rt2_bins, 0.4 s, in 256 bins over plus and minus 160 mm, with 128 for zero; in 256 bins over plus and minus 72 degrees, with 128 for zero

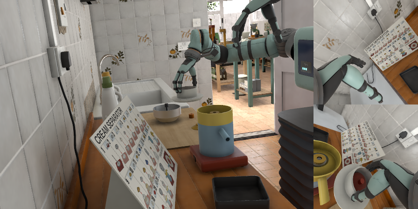R 509 -123 264, 0 0 -100, 86 51 0, 71, tips 13 -1 104, 21 82 105, 6 83 105. L 444 380 451, 0 0 -100, -100 0 0, 81, tips 13 10 103, 18 -89 104, 3 -90 105. Base. Camera 747 1065 502, -9 -97 -23, -99 12 -10

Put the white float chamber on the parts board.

0 158 82 109 128 128 114 76 128 128 128 128 128 128 128 128 128 128 128 128 128 128 128 0 128 128 128 128 128 128 128 128 128 128 128 128
